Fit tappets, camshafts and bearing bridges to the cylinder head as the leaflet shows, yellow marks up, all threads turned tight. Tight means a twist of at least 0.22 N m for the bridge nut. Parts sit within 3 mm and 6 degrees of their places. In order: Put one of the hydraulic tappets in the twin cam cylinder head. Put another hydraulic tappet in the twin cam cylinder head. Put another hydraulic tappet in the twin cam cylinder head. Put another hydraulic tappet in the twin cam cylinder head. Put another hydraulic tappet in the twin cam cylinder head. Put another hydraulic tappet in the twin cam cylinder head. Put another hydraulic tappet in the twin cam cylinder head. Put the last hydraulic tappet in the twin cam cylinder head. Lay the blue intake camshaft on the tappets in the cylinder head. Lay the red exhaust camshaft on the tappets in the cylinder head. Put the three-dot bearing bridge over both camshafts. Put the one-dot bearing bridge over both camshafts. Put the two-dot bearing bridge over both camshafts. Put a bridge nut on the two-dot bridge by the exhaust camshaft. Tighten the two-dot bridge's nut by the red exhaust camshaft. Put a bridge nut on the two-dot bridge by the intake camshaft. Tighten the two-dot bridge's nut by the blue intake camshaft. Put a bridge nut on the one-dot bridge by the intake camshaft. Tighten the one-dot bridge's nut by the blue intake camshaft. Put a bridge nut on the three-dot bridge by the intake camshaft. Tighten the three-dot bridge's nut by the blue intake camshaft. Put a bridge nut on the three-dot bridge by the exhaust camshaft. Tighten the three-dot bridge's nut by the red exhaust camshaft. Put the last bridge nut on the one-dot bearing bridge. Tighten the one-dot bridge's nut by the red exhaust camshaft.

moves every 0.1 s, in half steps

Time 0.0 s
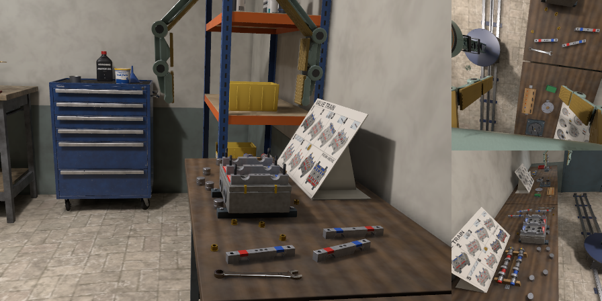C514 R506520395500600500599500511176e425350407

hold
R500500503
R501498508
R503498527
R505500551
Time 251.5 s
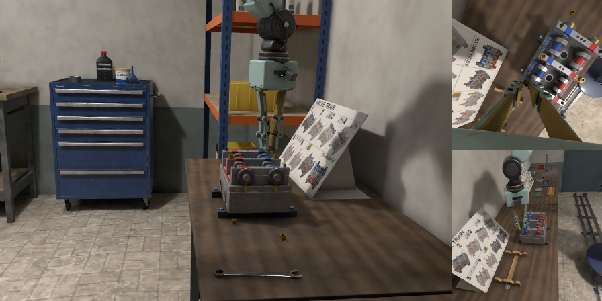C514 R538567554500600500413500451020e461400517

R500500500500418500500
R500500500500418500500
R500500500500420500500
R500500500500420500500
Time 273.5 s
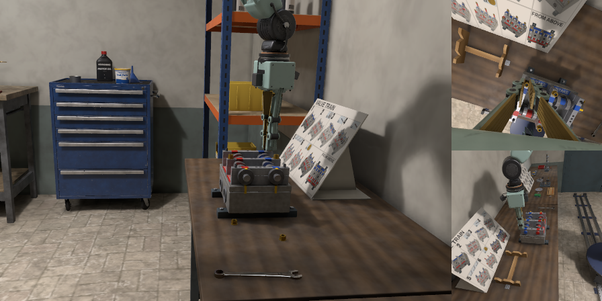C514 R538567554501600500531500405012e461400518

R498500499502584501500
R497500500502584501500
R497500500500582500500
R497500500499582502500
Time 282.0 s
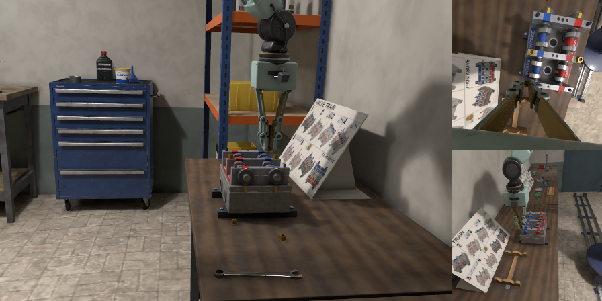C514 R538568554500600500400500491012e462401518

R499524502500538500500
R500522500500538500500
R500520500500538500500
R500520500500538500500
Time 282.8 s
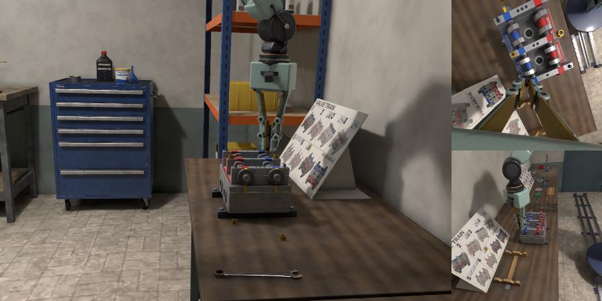C514 R538568554501600500411500545013e462401518

R498520499499540502500
R498520499500538500500
R500520500500528500500
hold
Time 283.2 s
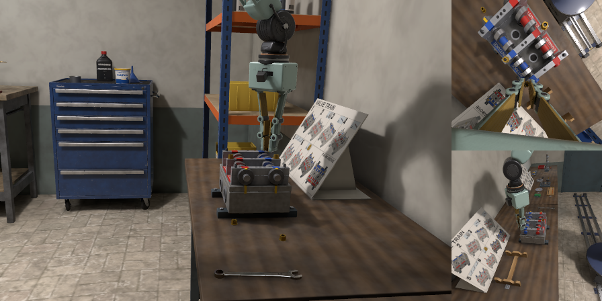C514 R538568554501600500424500565014e462401518

R500520500
hold
hold
R500512500
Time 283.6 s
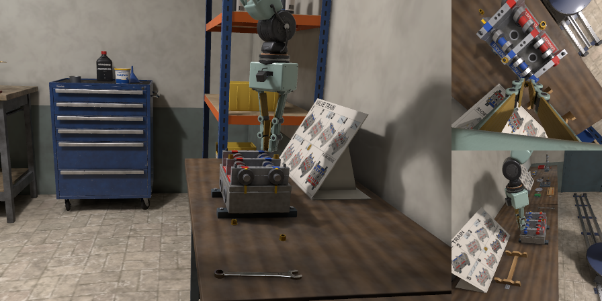C514 R538568554500600500426500567014e462401518

R500502500500500500510
R498500499500500500509
hold
R500500500
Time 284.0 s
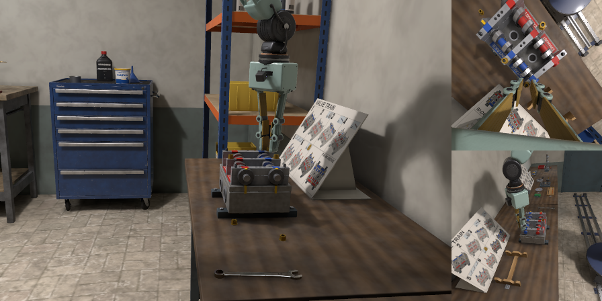C514 R538568553500600500426500567023e462401518

hold
hold
hold
R500488500
R501476498500498500500
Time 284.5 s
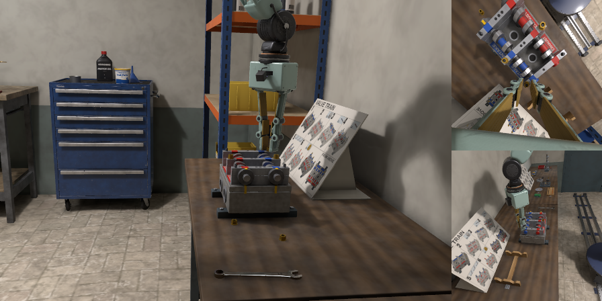C514 R538568554500600500426500567023e461400518

R500464490500490500500
R501464478500480500500
R500476456500464500500
R501490437499450502511
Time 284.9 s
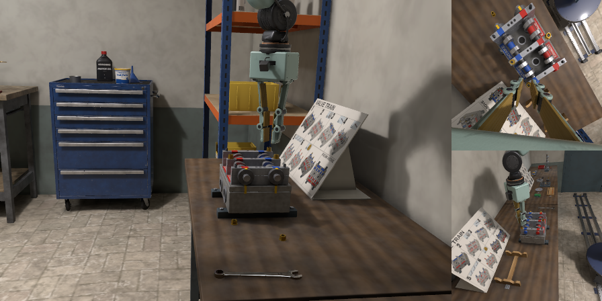C514 R538560549501600500416501555023e459395514

R501500424499438502500
R503502418499432502500
R501500414500428500500
R502500412500428500500
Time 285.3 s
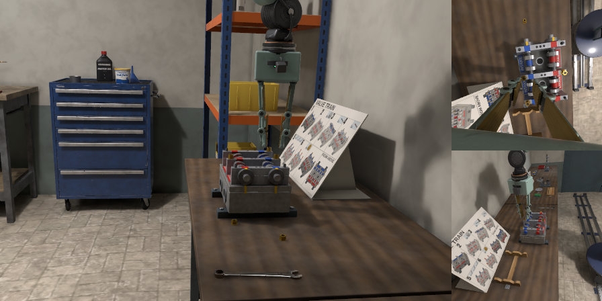C514 R538561532500600501400500509034e460392503

R501500414499428502500
R501500414497428500500
R502500412497426500500
R502500412497428500500
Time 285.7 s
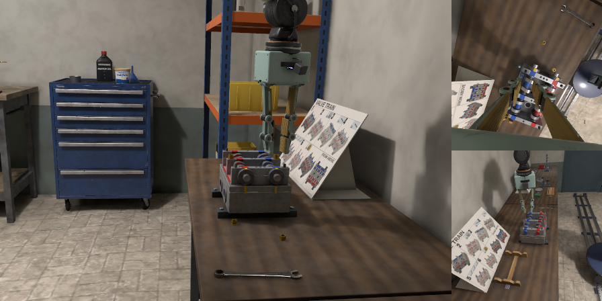C514 R538560513500600501410501457034e462389492

R502502415497428500500
R502502415497428500500
R501508414497428500500
R502524415497430500500
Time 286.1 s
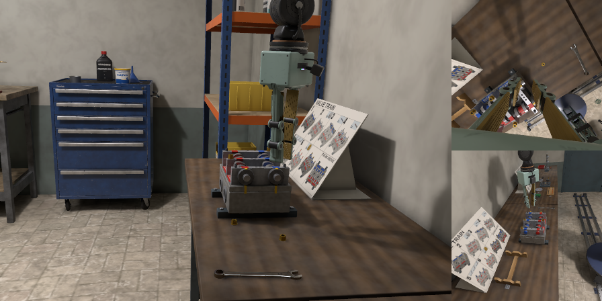C514 R539561495500600501444501417034e463387481

R501546420498432499500
R502566425498438499500
R500584436497446500500
R501594451497458500500
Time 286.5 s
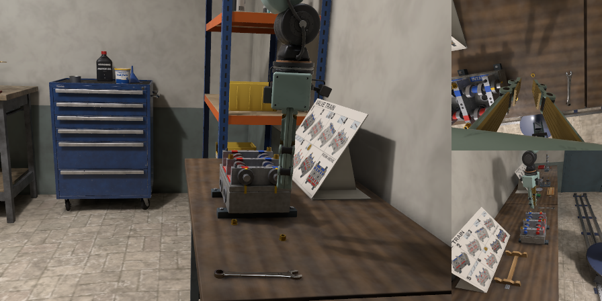C514 R539574479500600501487501401034e470395472

R500590466498470499500
R500580480498484499500
R500564493497494498500
R500546497
